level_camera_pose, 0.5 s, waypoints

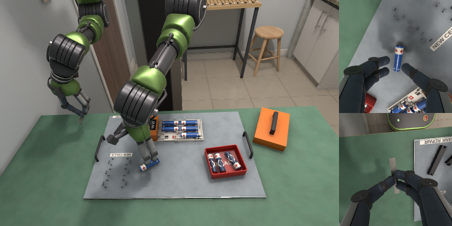R -349 477 518, 9 100 0, 100 -9 -2, 0, tips 0 -8 145, 12 6 146, -12 7 146. L -102 507 344, 9 98 -15, -51 18 84, 21, tips 0 20 146, 12 -19 146, -12 -18 146. Base. Camera 574, -4 70 72, 100 6 0
R413619379509600500600491498000t500500500i500500500m500500500 L475627336509598485449518584021t500500500i500500500m500500500 B500500500

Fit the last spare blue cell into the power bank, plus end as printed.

Rt500506498i500494497m500494498 L475636336508598485451517585027t500503500i500497500m500497500
